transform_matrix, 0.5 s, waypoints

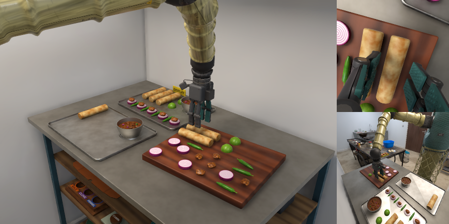R 865 -395 90, 0 0 -100, 98 -18 0, 51. Base. Camera -115 -866 639, 77 48 -43, 53 -85 0
matrix: 0.175 0.985 -0.003 0.865 0.985 -0.175 0.002 -0.395 0.002 -0.003 -1.000 0.090; gripper: 0.051
base: 0.000 0.000 0.000

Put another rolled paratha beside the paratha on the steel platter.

matrix: 0.143 0.990 -0.001 0.867 0.990 -0.143 -0.005 -0.411 -0.005 0.000 -1.000 0.088
